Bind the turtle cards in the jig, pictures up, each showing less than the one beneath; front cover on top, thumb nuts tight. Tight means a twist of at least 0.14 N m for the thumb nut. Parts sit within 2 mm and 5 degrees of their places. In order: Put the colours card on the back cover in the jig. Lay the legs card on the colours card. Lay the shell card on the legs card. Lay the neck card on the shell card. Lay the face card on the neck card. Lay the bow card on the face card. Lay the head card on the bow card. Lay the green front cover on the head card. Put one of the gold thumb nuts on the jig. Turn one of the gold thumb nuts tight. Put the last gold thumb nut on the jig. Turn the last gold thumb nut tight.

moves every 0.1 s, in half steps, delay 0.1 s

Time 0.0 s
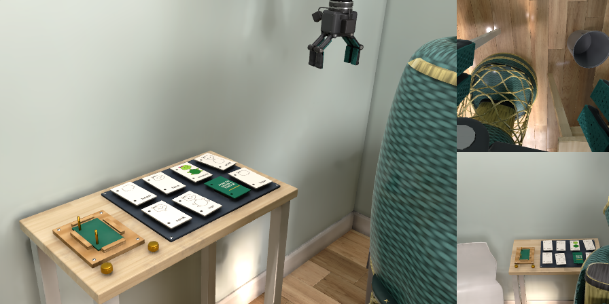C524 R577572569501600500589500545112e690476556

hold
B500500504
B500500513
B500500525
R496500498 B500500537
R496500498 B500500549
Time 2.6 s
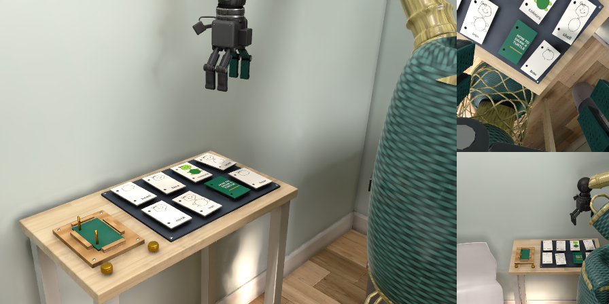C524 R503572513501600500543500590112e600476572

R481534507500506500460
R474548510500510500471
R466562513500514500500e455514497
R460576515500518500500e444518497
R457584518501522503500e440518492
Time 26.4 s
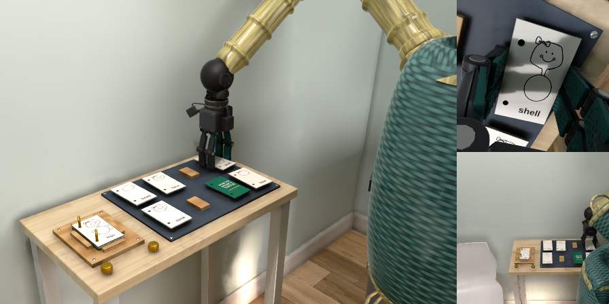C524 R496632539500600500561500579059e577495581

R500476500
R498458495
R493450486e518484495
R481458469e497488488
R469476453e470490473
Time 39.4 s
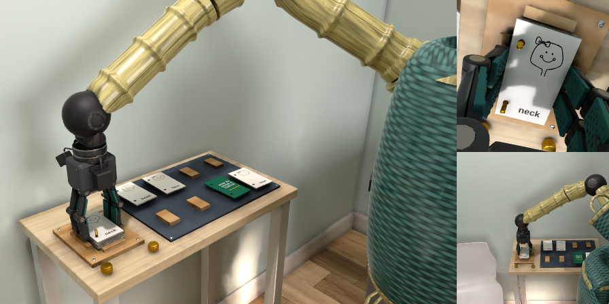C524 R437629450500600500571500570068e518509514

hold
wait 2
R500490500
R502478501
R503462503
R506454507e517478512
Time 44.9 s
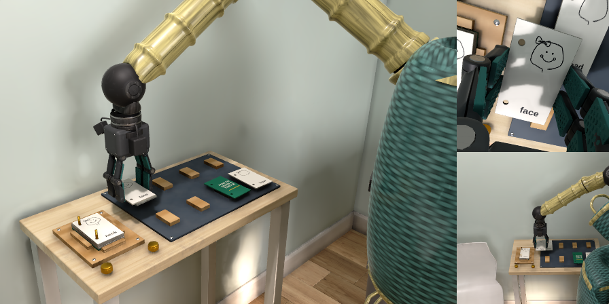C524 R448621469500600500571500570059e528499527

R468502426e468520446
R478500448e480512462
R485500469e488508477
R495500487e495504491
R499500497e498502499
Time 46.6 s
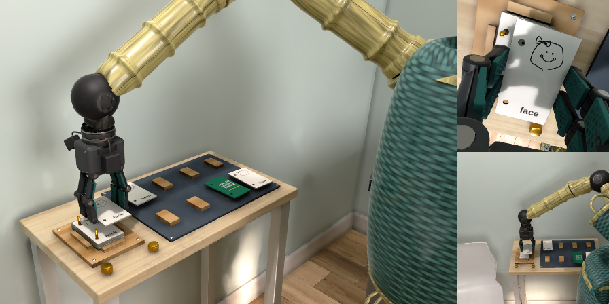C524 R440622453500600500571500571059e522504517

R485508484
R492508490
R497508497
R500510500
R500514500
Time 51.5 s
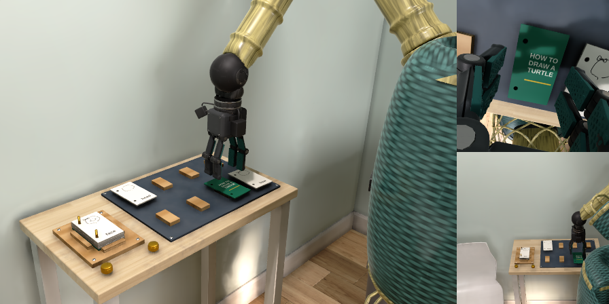C524 R507621506499600500573501568065e573478559

R561516550e548494529
R552518541e534498522
R534516527
R519510515
R510506507
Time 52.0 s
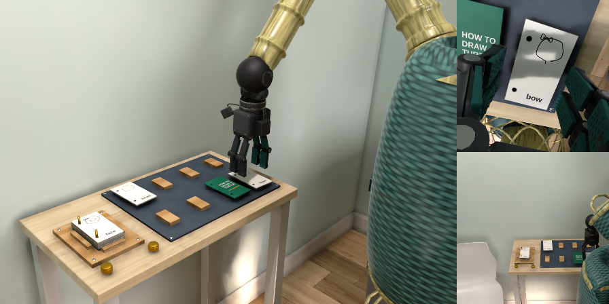C524 R519625515500600500574500568065e582477564

R504500502
hold
hold
hold
hold
R498508499
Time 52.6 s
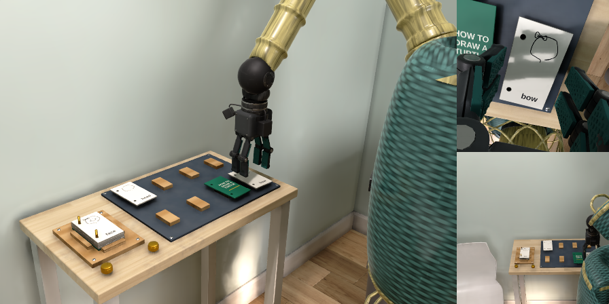C524 R519625516500600500574500568065e582477564

R498516499
R498522499
R501526498e479508497
R502522501
R501516503
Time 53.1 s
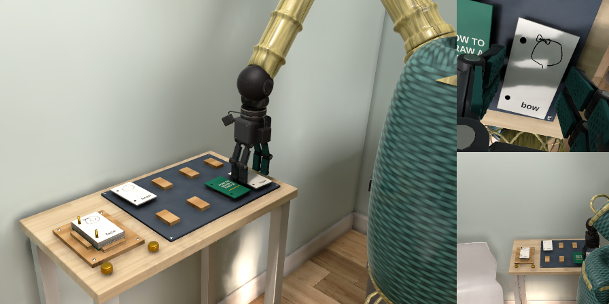C524 R519631516500600500574500568065e577479563

hold
hold
hold
R499500497500500500485
hold
R500500500
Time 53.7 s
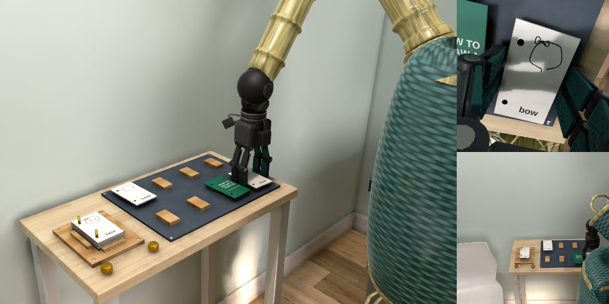C524 R519632515500600500574500568060e576479563

hold
hold
hold
R501490498
R501478498
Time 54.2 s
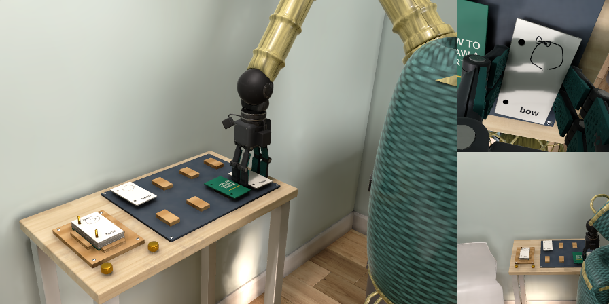C524 R519631516500600500574500568059e577478563

R497460497
R490450493e534490511
R474460479e508496501
R456476467e476500485
R435490450500500500500e446506469
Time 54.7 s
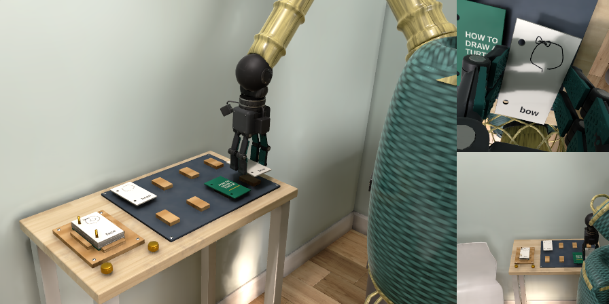C524 R517622514500600500574500568059e582476564

R423498438e428510461
R420502435499498502500e423514456
R417502436e425518457
R415500435499498502500e428522456
R414500432e430524455
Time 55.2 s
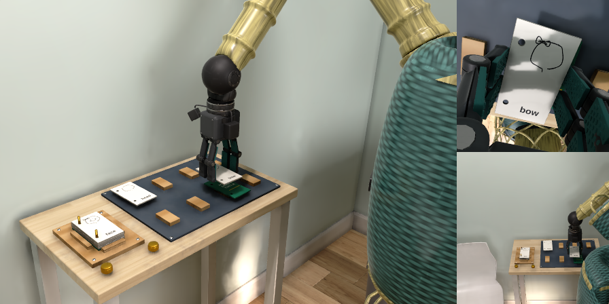C524 R494621496500600501573499568059e560481550

R415502431499498502500e432526451
R414502432499498502500e434528452
R415500435499498502500e436530451
R415500435499498502500e439532450
R416502433499498502500e440536448
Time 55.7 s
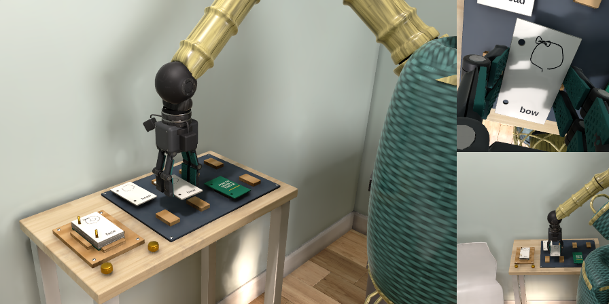C524 R471621478500600500572499570059e541489537

R416502433499498502500e443538447
R416502438499498502500e446538449
R420500439e447538447
R428500445e456536451
R442500454e464532457
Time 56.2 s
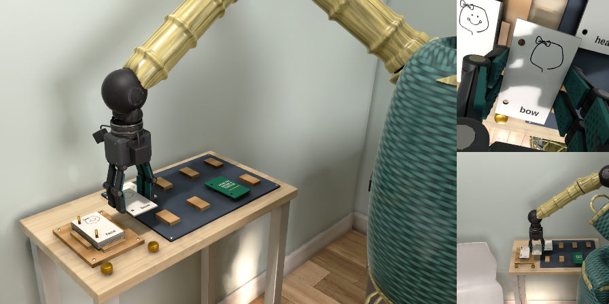C524 R449621460501600500571499571059e527499523

R459500468
R473500481
R489500491
hold
hold
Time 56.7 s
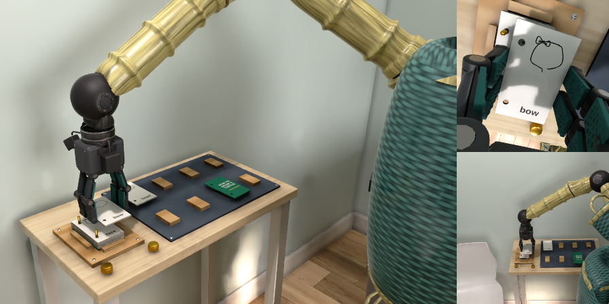C524 R441622454500600500571500571059e523503518

hold
R499500502
hold
R499500502
hold
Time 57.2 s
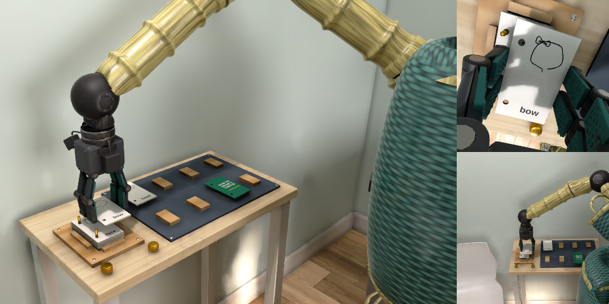C524 R441621454500600500571500571059e523503518

hold
hold
R494502493
R487502485500498500500
R484504482
R485506484
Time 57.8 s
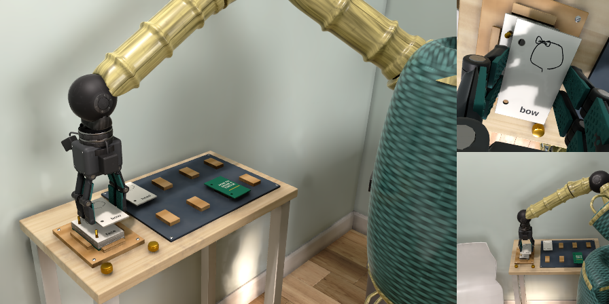C524 R439622452500600500570500571059e522505516

R492508490
R497508497
R500512500
R500518500e492512503
R499520497
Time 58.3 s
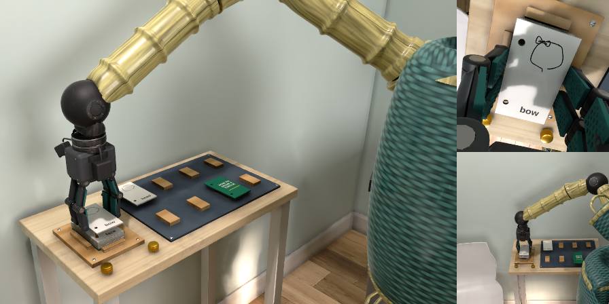C524 R437625451500600500570500571059e520507515

R501518498
R500510500
R502510501
hold
hold
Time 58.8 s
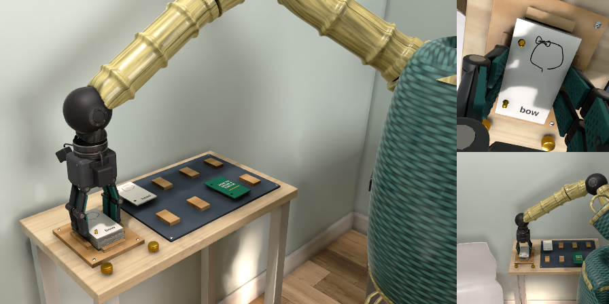C524 R437627450498600500570501571059e520507514

R502502501
R502498501
R500496500
hold
R500500500
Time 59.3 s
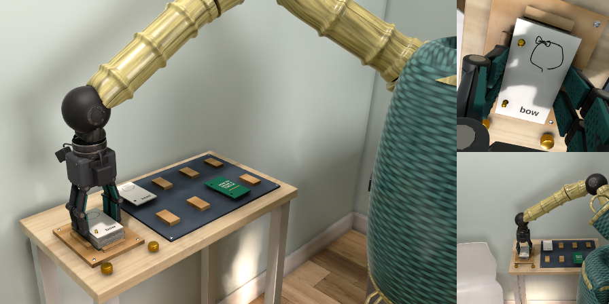C524 R437626450500600500570500571059e519507515

R500506500
R500508500
R500506500
R500504500
hold
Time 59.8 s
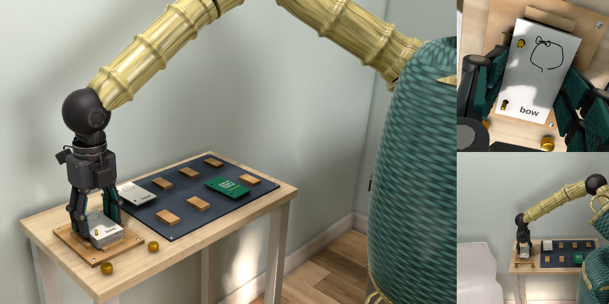C524 R437628451500600500570500571059e519508514

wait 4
R501498498
R502498496
hold
hold
hold
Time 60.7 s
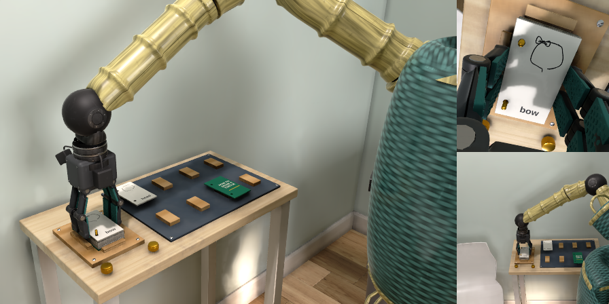C524 R438628450500600500570500571059e519508514

R500500500500500500511
hold
hold
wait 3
R500490500
R502476501
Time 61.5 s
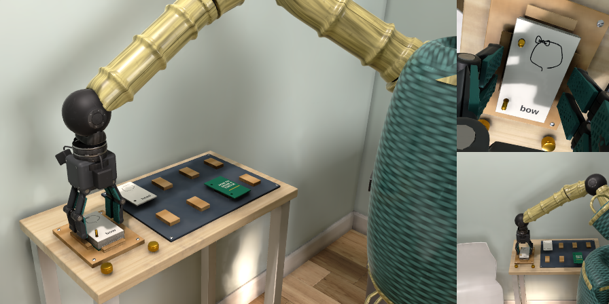C524 R438628450500600500570500571070e519507514

R504464506e512486512
R504460515e515484520
R509472539500498500500e518484532
R516488560e522484548
R523500581500498500500e525488560
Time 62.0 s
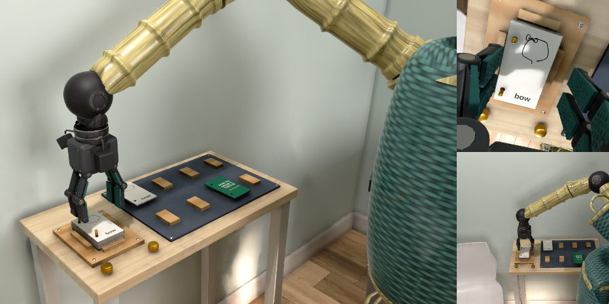C524 R439620456499600500569500572070e524503521

R525502595501496498500e532488570
R527506600e533492572
R527510596500498500500e533494568
R523516585500498500500e528500559
R520518571e520504547
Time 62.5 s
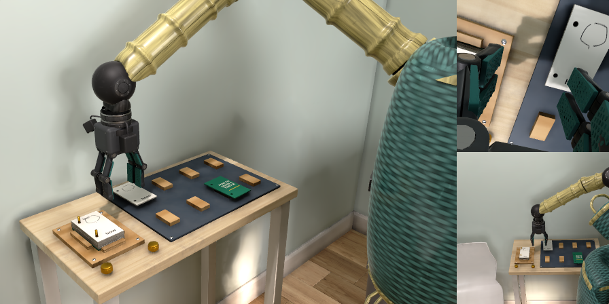C524 R446622481499600500568501574070e533501540

R514516551
R508512530
R504506511
hold
hold
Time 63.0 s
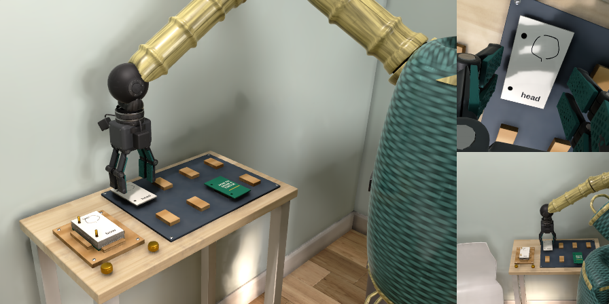C524 R448625491500600500567501574070e535502545

R499508502
R497516501
R498524499
R499526497
R501522498500498500500
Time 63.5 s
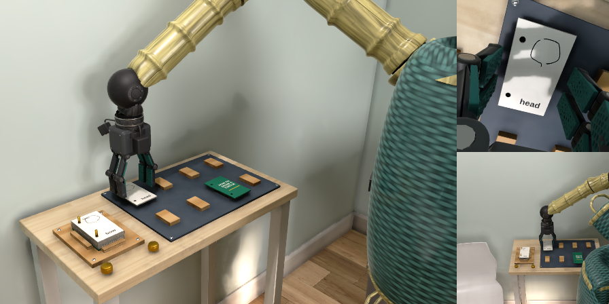C524 R448629491500600500567500574070e533503544

R500516500e494512504
Re496508505
hold
hold
R501500498500500500480
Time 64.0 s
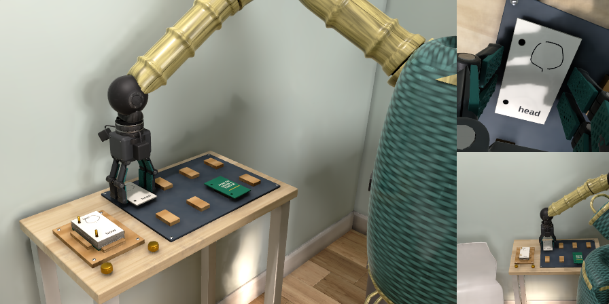C524 R448632491500600500567500575070e532505544

hold
R500500500
hold
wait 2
R500490500
R500478500
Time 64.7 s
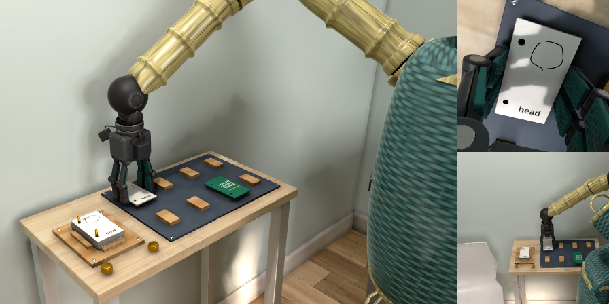C524 R448631491500600500567500575059e532505544

R500460496
R498450490500502500500e514480498
R495458473e504486486
R491474452e492492470
R487490428500502500500e477496450
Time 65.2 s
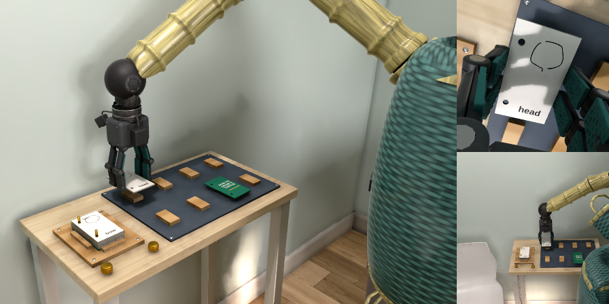C524 R447621485500600500567500574059e534500541

R483498413500504500500e469502438
R480502403500506500500e465506431
R483504402e467510432
R484502414499502502500e472510441
R486502430499502502500e479508451
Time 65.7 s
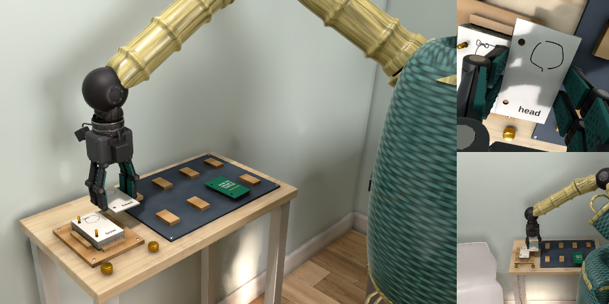C524 R442622461500600500570500571059e525502523

R491500452e484506467
R494500471
R498500486
hold
hold
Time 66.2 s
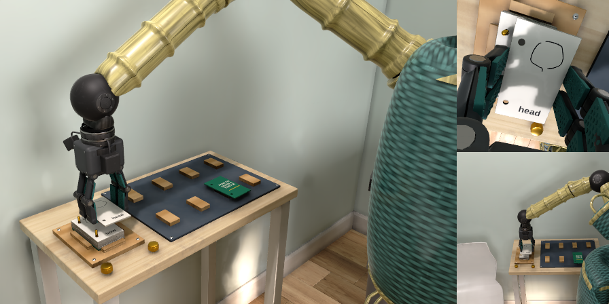C524 R441622453500600500571500571059e523503518

hold
hold
R501500503
R500500504
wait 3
R494500493
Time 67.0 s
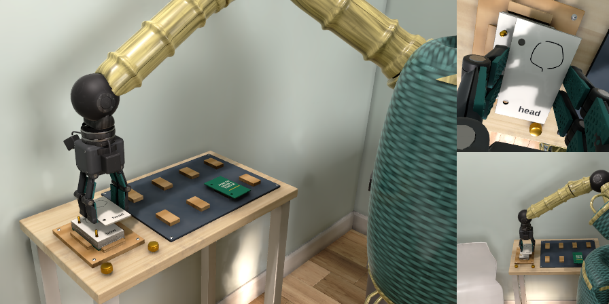C524 R441622454500600500570500571059e523503518

R489502486
R485506484
R485506484
R492508490
R497508497
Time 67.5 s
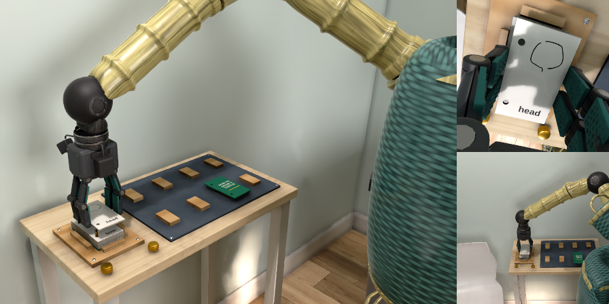C524 R438623451500600500570500571059e521505515

R500510500
R500514500
R499516497
R498516499e493514501
R499510502
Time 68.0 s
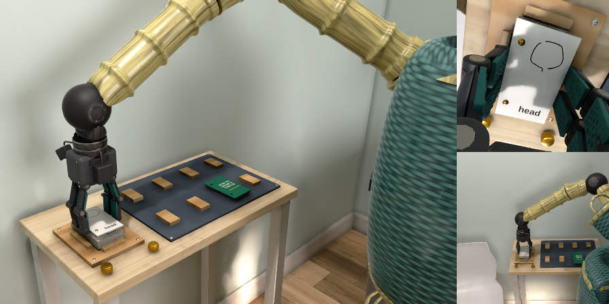C524 R438626450500600500570500571059e519507514

hold
hold
hold
hold
hold
R501498498
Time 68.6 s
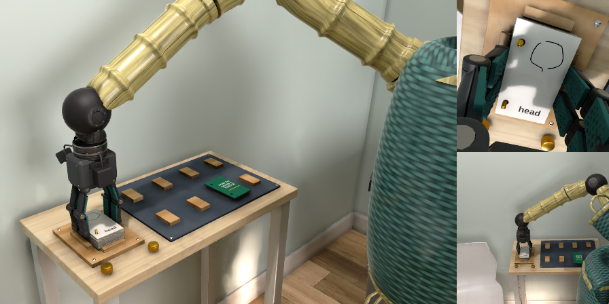C524 R438627450500600500570500571059e519508515

hold
R501500498
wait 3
R500498500500500500511
hold
R500500500
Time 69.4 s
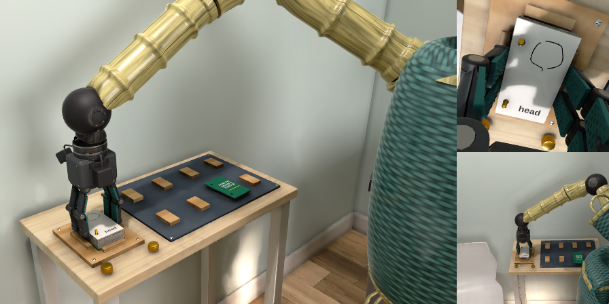C524 R438627450500600500570500571071e519508514

hold
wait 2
R500490500
R502478501
R505466502
R514464508
